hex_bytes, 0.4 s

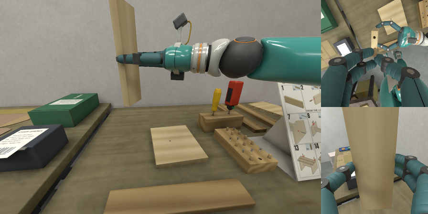R -70 -3 315, -95 0 31, 31 0 95, 63, tips 0 -41 145, 12 39 146, -12 39 146. L -77 -222 317, -5 100 4, 94 6 -32, 0, tips 0 8 145, 12 -9 146, -12 -3 145. Base. Head 0 22. Camera 1067, 0 38 93, 100 0 0

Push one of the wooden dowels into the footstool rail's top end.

8008008008008008009E7800800800800800800800800800800800800800800800FFF800800800800800800800800800812A3B755800800
